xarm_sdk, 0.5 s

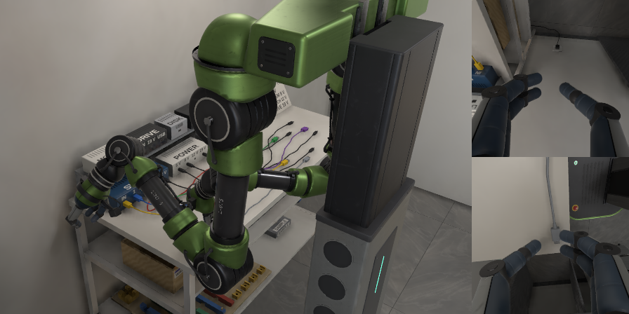R 328 27 845, 1 9 -100, -100 4 0, 25, tips 0 -22 145, 12 21 146, -12 20 146. L 492 275 971, 43 -1 -90, 1 100 0, 24, tips 0 21 145, 12 -20 147, -12 -20 147. Base. Camera -384 870 1764, 49 -70 -51, -81 -59 3
right.set_servo_cartesian([328.5, 26.8, 844.9, -179.8, 5.4, -92.0])
right.set_gripper_position(169)
right.move_thumb(0.0, -21.6, 145.0)
right.move_index(11.5, 20.7, 146.4)
right.move_middle(-11.5, 20.4, 146.4)
left.set_servo_cartesian([492.5, 275.5, 971.3, -179.8, 25.4, 179.5])
left.set_gripper_position(161)
left.move_thumb(0.0, 21.2, 145.3)
left.move_index(11.5, -19.8, 146.8)
left.move_middle(-11.5, -19.8, 146.8)
base.move(0.0, 0.0, 0.0)

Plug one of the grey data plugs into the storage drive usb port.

right.set_servo_cartesian([318.9, 34.0, 832.0, -180.0, 5.5, -89.0])
right.set_gripper_position(171)
right.move_thumb(0.0, -21.8, 144.7)
right.move_index(11.5, 20.9, 146.4)
right.move_middle(-11.5, 20.3, 146.4)
left.set_servo_cartesian([492.7, 275.3, 971.3, -179.7, 25.4, 179.6])
left.set_gripper_position(162)
left.move_thumb(0.0, 20.8, 145.3)
left.move_index(11.5, -20.1, 146.9)
left.move_middle(-11.5, -20.1, 146.9)
base.move(0.0, 0.1, 0.0)
